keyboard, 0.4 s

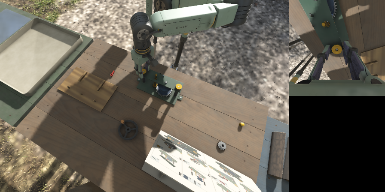R -18 562 396, 0 100 0, -75 0 -66, 38. Base. Camera 1496, -2 91 41, 100 2 0

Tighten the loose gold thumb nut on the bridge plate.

> q19
